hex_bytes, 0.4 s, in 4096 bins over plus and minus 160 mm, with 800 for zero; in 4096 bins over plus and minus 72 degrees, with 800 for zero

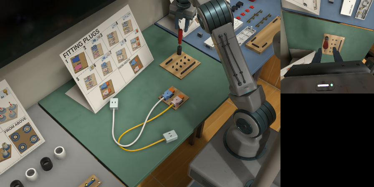R 165 995 1245, 0 100 0, 88 0 -48, 36. Base. Camera 1932, -2 76 65, 100 2 0

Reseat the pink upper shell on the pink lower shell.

4589937AD8048028739FD800800800
